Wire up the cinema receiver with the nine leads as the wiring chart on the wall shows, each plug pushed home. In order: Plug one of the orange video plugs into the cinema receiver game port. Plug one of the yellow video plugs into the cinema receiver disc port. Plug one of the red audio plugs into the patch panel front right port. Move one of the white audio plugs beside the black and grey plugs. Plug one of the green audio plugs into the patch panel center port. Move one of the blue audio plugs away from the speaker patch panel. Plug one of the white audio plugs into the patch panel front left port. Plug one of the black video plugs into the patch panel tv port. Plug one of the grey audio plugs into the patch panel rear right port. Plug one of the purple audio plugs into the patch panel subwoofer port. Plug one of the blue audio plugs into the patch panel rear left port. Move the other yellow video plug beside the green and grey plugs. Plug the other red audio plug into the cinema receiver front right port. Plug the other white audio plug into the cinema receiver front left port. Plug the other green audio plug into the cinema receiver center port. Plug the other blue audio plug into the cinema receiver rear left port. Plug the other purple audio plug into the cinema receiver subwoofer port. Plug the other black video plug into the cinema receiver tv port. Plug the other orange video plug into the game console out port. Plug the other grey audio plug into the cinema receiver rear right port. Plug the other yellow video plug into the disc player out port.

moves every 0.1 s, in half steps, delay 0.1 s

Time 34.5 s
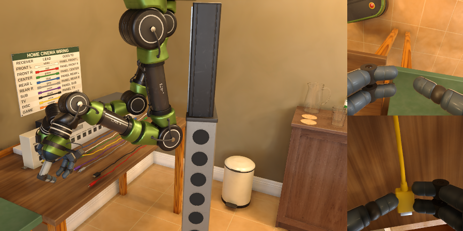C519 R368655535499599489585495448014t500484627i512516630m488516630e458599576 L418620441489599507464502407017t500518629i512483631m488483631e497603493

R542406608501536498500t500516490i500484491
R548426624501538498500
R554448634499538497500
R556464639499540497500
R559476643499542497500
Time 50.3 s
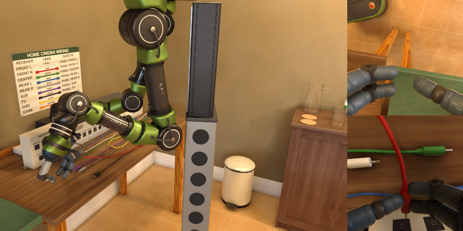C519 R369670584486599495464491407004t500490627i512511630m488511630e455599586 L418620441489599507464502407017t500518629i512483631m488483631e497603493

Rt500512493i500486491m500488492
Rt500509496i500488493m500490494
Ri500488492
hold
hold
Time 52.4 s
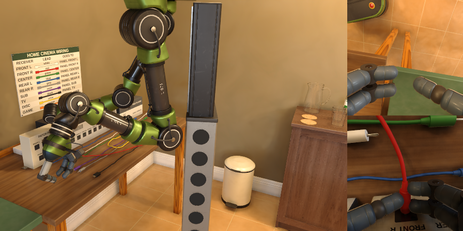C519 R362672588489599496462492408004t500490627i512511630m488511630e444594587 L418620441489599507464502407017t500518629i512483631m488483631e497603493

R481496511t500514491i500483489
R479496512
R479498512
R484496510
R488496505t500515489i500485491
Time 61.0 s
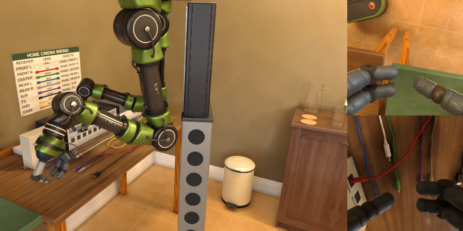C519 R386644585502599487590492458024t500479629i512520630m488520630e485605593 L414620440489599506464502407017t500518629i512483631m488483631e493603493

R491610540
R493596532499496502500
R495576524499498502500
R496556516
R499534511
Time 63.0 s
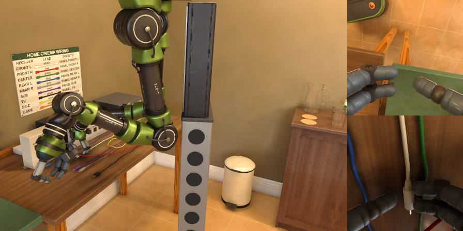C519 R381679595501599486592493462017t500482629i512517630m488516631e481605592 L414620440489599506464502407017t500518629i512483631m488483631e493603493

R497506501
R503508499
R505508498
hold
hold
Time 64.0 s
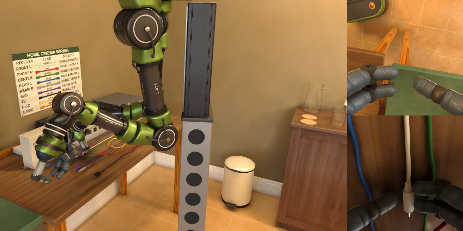C519 R380680596501599486592494462018t500482629i512517631m488517631e480605592 L414620440489599506464502407017t500518629i512483631m488483631e493603493

Rt500504501i500495500m500495500
R506508501t500504501i500495500m500495500
Rt500499501i500500499m500495500
R506506501t500502499i500497498m500498498
R507496499t500509494i500492495m500493495
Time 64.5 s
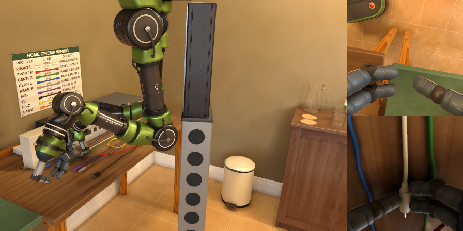C519 R380680596501599486592494462008t500487628i512513631m488511631e480605592 L414620440489599506464502407017t500518629i512483631m488483631e493603493

R506478501t500516489i500486493m500488492
R504452500t500517488i500486492m500487492
R506430496500502500500t500515490i500487493
R528420480t500510495i500489495m500489495
R553422461t500509496
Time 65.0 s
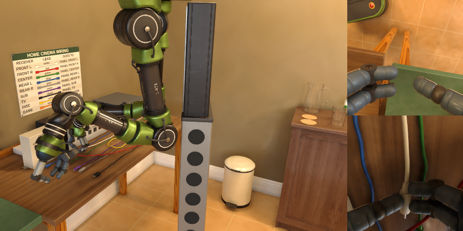C519 R381673595501599486592494461003t500490626i512511630m488511630e482605592 L414620440489599506464502407017t500518629i512483631m488483631e493603493

R580438442500504500500t500510495i500488494m500489494
R598456428t500512492i500487492m500488492
R611474421501504498500t500514490i500486491m500486490
R614486418498504499500t500515490
R614502418498504499500t500515490i500485490m500485490
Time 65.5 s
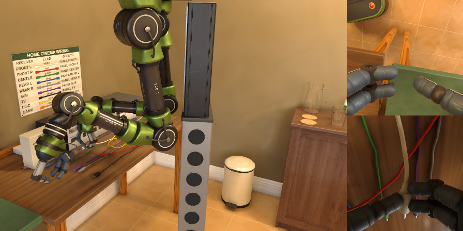C519 R397663583501599487591494459003t500490626i512511630m488510630e497604594 L414620440489599506464502407017t500518629i512483631m488483631e493603493

R607518424498504499500t500516490i500485491
R583544441498504499500
R555568460
R531578478498502499500
R517574488
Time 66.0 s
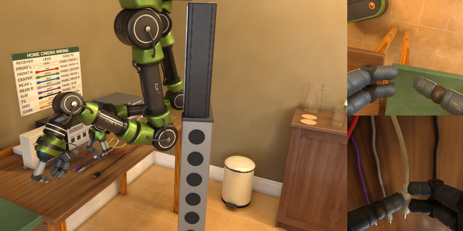C519 R414670571500599486590494457003t500491626i512511631m488510631e509600603 L414620440489599506464502407017t500518629i512483631m488483631e493603493

R509556495
R504538497
R502520501
hold
hold
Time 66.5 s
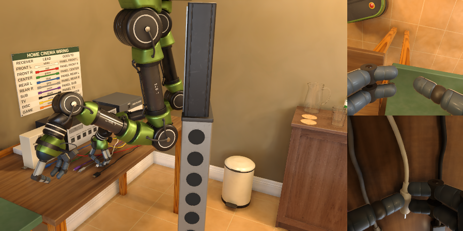C519 R416680570501599486590493457003t500491626i512511631m488510631e507601603 L414620440489599506464502407017t500518629i512483631m488483631e493603493

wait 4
R500500500
hold
hold
Rt500513491i500486492m500487492
Rt500505497i500494496m500495496
Rt500494502i500504499m500505499
Rt500490503i500507500m500508500
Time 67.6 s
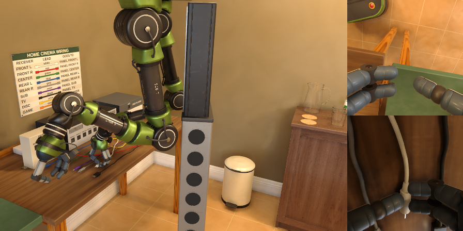C519 R416680570501599486590493457004t500490626i512512631m488511631e507601603 L414620440489599506464502407017t500518629i512483631m488483631e493603493

Rt500490503i500508500m500509500
Ri500505501m500505501
Rt500498501i500502500
hold
R501490498
R503472499
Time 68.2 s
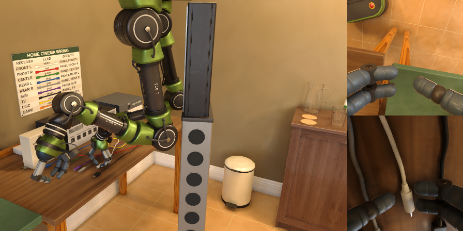C519 R416680570501599486590493457022t500480630i512519631m488519631e507601603 L414620440489599506464502407017t500518629i512483631m488483631e493603493

R487456498
R462448499
R427452499
R391466499
R370480500
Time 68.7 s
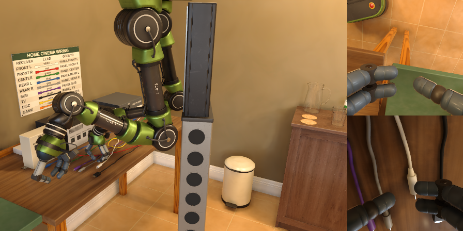C519 R411673569501599486590493457021t500480630i512519630m488519631e505602602 L414620440489599506464502407017t500518629i512483631m488483631e493603493

R361490500500498500500
R369494500
R384494500502498501500
R405494502
R428496502
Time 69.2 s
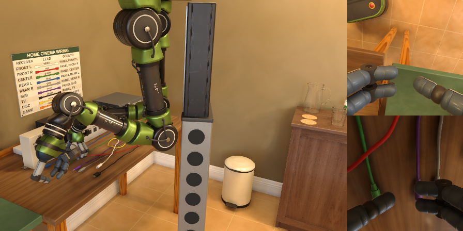C519 R385670569501599485590492458021t500480630i512519630m488519631e483605593 L414620440489599506464502407017t500518629i512483631m488483631e493603493

R450496502
hold
hold
hold
R500500500
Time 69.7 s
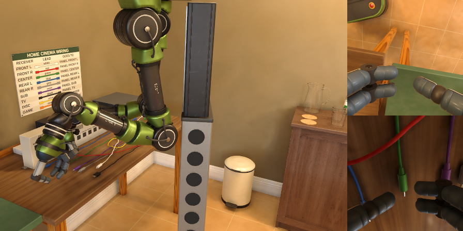C519 R375670569501599486590493458021t500480630i512519630m488519631e474605590 L414620440489599506464502407017t500518629i512483631m488483631e493603493

hold
hold
R502512501t500502499i500499500m500499500
R502526501t500506497i500496498m500496498
R504538502t500503498i500498499m500498499
R502544501t500505497i500496498m500495498
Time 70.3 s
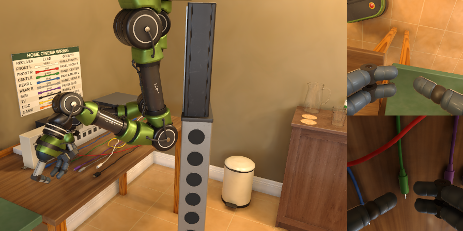C519 R375672569501599486590493458016t500483628i512517630m488517630e474605590 L414620440489599506464502407017t500518629i512483631m488483631e493603493

R502542501t500498502i500501501m500501501
R502536501m500501501
R503528499
R503520499
hold
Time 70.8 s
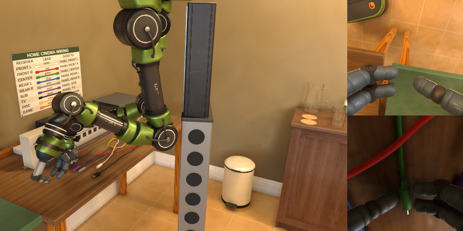C519 R375680569501599486590493458017t500482629i512517630m488516630e472604590 L414620440489599506464502407017t500518629i512483631m488483631e493603493

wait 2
Rt500498501
hold
Rt500498502
Rt500502502i500496500m500496500
R504506500t500503501m500495500
R504508500t500504501i500495500
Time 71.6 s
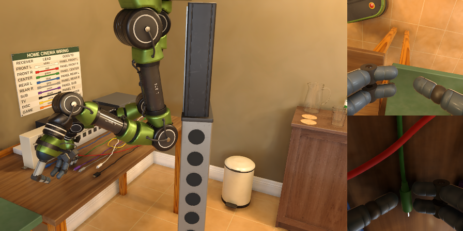C519 R375680569500599486590494458014t500484629i512515630m488515630e472604590 L414620440489599506464502407017t500518629i512483631m488483631e493603493

Rt500504501i500495500m500495500
Rt500499501i500498500m500500501
Rt500505497i500495497m500495497
R506506501t500512492i500490494m500489494
R504492500t500517487i500486491m500485491
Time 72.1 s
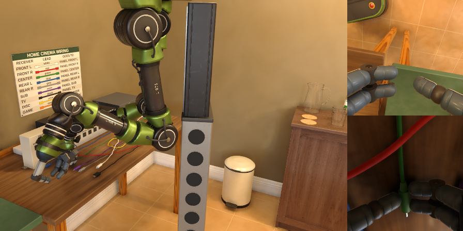C519 R375681569500599486590494458007t500487627i512512630m488511630e472604590 L414620440489599506464502407017t500518629i512483631m488483631e493603493

R504478502498502499500t500516489m500487492
R502466501500514500500t500514491i500487493m500487493
R502464501500528500500t500509496i500489495m500490495
R502464501500544500500i500490495
R502466501498556499500m500490494
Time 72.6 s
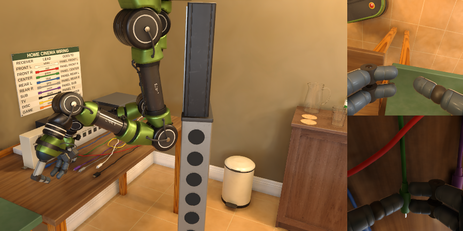C519 R375676569500599486586493450005t500489626i512512630m488510630e473604590 L414620440489599506464502407017t500518629i512483631m488483631e493603493

R500466500498564499500
R497466501498568499500
R496468500501568498500t500511494i500489493
R493470501501570498500t500512493i500487492m500488492
R490474502501570498500t500514491i500486491m500487491
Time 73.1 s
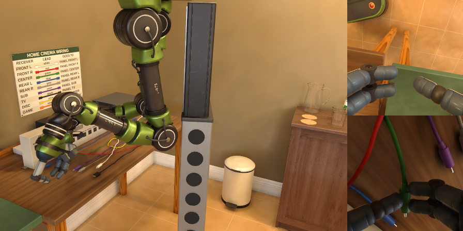C519 R374670569494599486557492418005t500489627i512512630m488510630e470604589 L414620440489599506464502407017t500518629i512483631m488483631e493603493

R485478504501570498500t500513492
R482484505501570498500t500509495i500489493m500490493
R477488506500570500500t500509496m500490494
R474496507500570500500
R473500509498570499500
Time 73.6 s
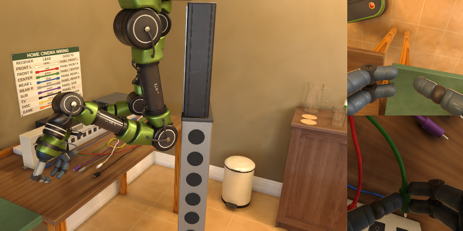C519 R371667570489599490513492401005t500489627i512512630m488510630e462602586 L414620440489599506464502407017t500518629i512483631m488483631e493603493

R473504509499568497500
R473508509499562497500
R472512511501550498500
R471516514500538500500
R471518514500524500500
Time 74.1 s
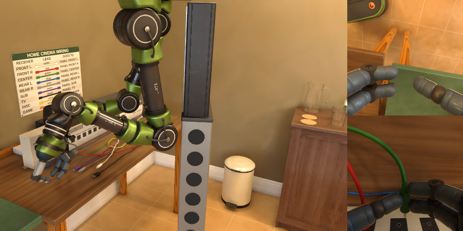C519 R365669572487599495471491405005t500489627i512511630m488510630e450599583 L414620440489599506464502407017t500518629i512483631m488483631e493603493

R475518514
R481512511
R492506507500502500500
hold
hold
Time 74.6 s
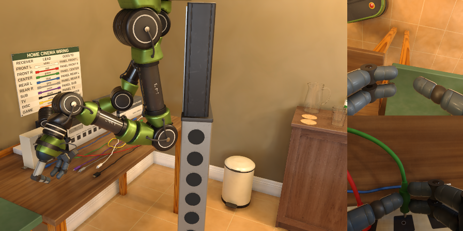C519 R360671574486599496463491407005t500489627i512511630m488510630e443596582 L414620440489599506464502407017t500518629i512483631m488483631e493603493

R502500501
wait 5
R499498502
R496498504499500497500
R492500507
R491500509499498497500
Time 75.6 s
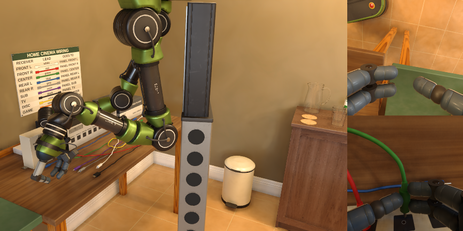C519 R360671574487599496463491407005t500489627i512511630m488510630e443596582 L414620440489599506464502407017t500518629i512483631m488483631e493603493

R490500511
R489498508t500509495m500489493
R489498508
R490498506
R490498506
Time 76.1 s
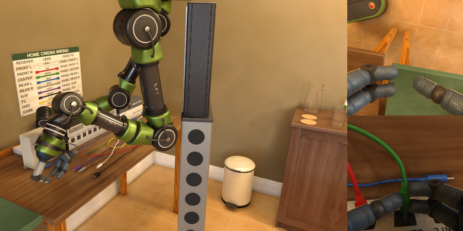C519 R358672576488599496464491407005t500489627i512511630m488510630e440594582 L414620440489599506464502407017t500518629i512483631m488483631e493603493

R489498508
R487498509t500511494i500488493m500488492
R485498508t500513492i500487491m500487490
R485498508t500514490i500486490m500485489
R484498510t500514491
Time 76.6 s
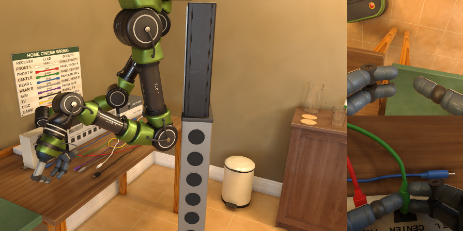C519 R356672577488599496464492407004t500489627i512511630m488510630e438593582 L414620440489599507464502407017t500518629i512483631m488483631e493603493

R481498511
R479498512t500513493
R476496513
R481498511
Rt500514490i500486492m500486492
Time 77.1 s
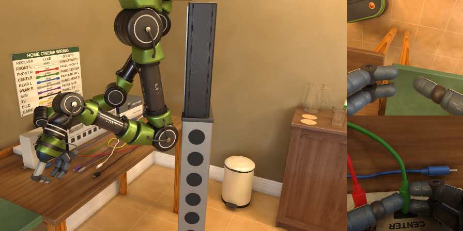C519 R355672578489599496464492407004t500490626i512511630m488510630e436592582 L414620440489599507464502407017t500518629i512483631m488483631e493603493

R488498507
R493498505
R496498503
R499498502
hold
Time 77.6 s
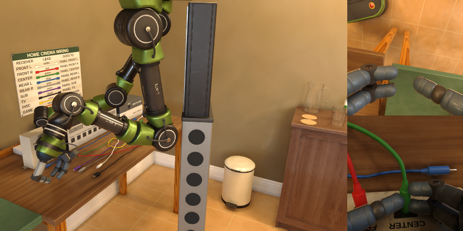C519 R355672578488599496464492407003t500490626i512512630m488510630e436592582 L414620440489599507464502407017t500518629i512483631m488483631e493603493

hold
hold
R502498501
hold
hold
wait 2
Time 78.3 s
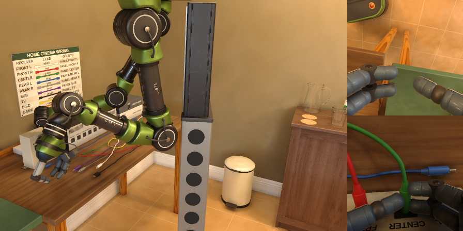C519 R355672577488599496464491407003t500490626i512511630m488510630e437593582 L414620440489599506464502407017t500518629i512483631m488483631e493603493

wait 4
Rt500507496i500493497m500493496
Rt500501500i500499500m500499500
Rt500498500i500501500m500501500
R502500501t500497500i500503500m500503500
Rt500497499i500503499m500504499
Rt500493501i500506500m500508500
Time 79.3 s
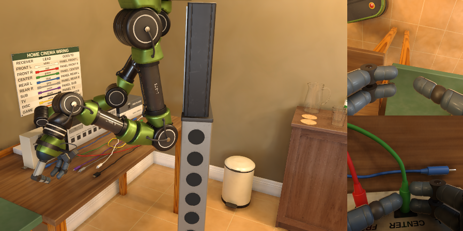C519 R355671577488599496464491407007t500488626i512513630m488512631e437593582 L414620440489599507464502407017t500518629i512483631m488483631e493603493

Rt500491503m500507500
Rt500494503
hold
hold
R504494500
R508484497
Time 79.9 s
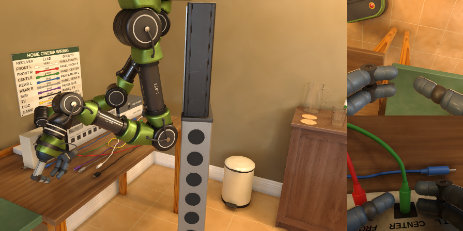C519 R355672577488599496464491407023t500479629i512519630m488520631e437593582 L414620440489599506464502407017t500518629i512483631m488483631e493603493

R514470489
R523454480501496503500
R511450463505490509500
R487460440507482517500
R467480428510478521500
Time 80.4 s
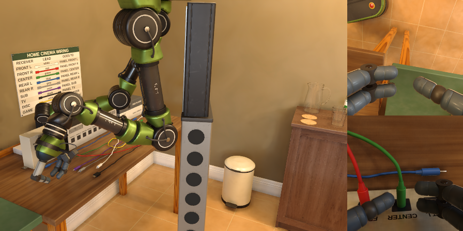C519 R357666575486599496466492406023t500479629i512519630m488520631e441595582 L414620440489599506464502407017t500518629i512483631m488483631e493603493

R453498428512478521500
R457512438509480518500
R465518454506486514500
R478514469504490511500
hold
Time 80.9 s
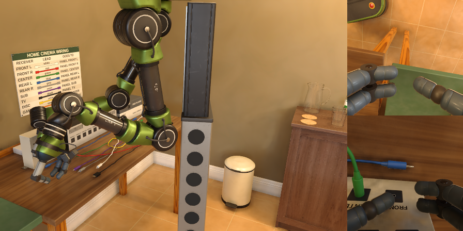C519 R349665562475597500480495402023t500479629i512519630m488520631e439593576 L414620440489599507464502407017t500518629i512483631m488483631e493603493

R497502492
hold
hold
hold
R498512504
R497524505
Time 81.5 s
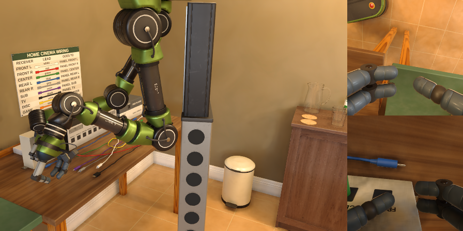C519 R348666560472596500482495402023t500479629i512519630m488520631e438592574 L414620440489599507464502407017t500518629i512483631m488483631e493603493

R497536505503498499500
R498542504
R501544503
R501542503
R502536501
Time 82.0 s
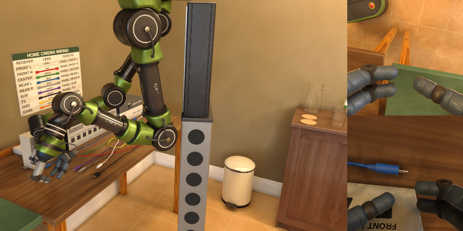C519 R347673560473596501483496402023t500479629i512519630m488520631e435590573 L414620440489599506464502407017t500518629i512483631m488483631e493603493

R502530501
R502522501
R504518502
R507510499t500500501
R515506496
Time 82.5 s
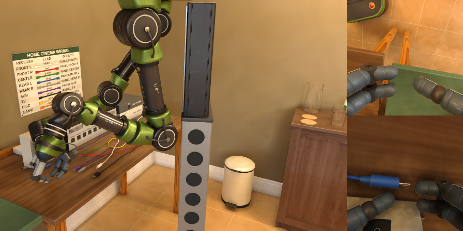C519 R347679560472596501483496401023t500479629i512519630m488520631e431587572 L414620440489599507464502407017t500518629i512483631m488483631e493603493

R524504492
R531502491
R535500488
R538500487
R536500486t500499500
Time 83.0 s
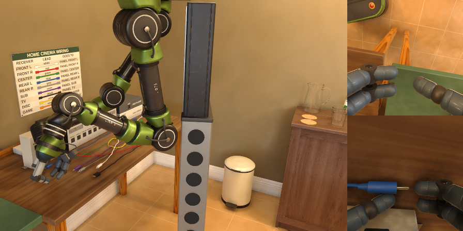C519 R350680558473596501483497401023t500480630i512519630m488520631e435590572 L414620440489599507464502407017t500518629i512483631m488483631e493603493

R534500486
R529500487
R526496488
R521484490
R517470493500498500500
